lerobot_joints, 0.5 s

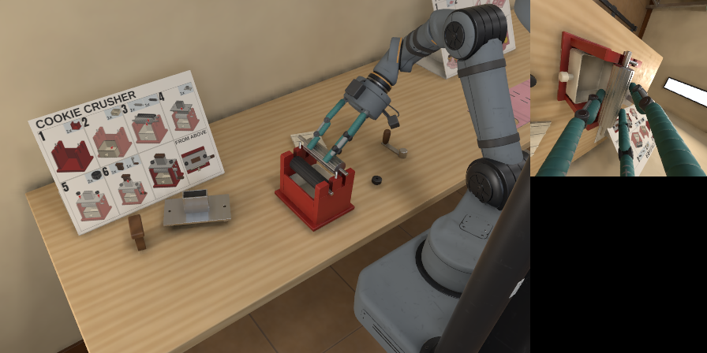R joints 72 -60 31 103 27 82 -126, 470 -6 160, -1 74 -67, -87 32 37, 54. Torso joints 771. Base. Camera -187 591 872, 62 -40 -67, -55 -83 -1
{"j1.pos": 72.1, "j2.pos": -60.2, "j3.pos": 31.4, "j4.pos": 102.7, "j5.pos": 27.1, "j6.pos": 82.3, "j7.pos": -125.6, "grip.pos": 42, "t1.pos": 770.9, "forward.pos": 0.0, "left.pos": 0.0, "turn_left.pos": 0.0}

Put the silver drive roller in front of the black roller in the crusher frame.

{"j1.pos": 72.5, "j2.pos": -60.6, "j3.pos": 34.4, "j4.pos": 104.1, "j5.pos": 29.8, "j6.pos": 79.0, "j7.pos": -128.1, "grip.pos": 35, "t1.pos": 771.0, "forward.pos": 0.0, "left.pos": 0.1, "turn_left.pos": 0.0}
